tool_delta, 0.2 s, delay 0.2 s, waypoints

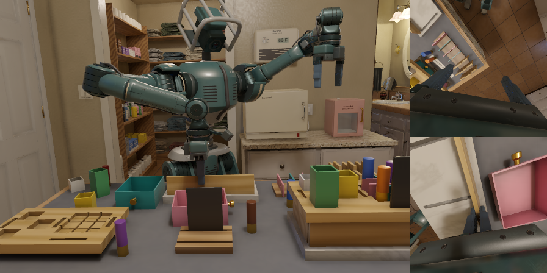R -23 288 852, 1 100 0, -7 0 -100, 7. L 411 29 1024, 0 100 0, 81 0 59, 110. Base. Camera 365, -1 18 98, 100 4 0

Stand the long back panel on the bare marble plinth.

R500500510500500500493 L499500501500500500500 B500500500
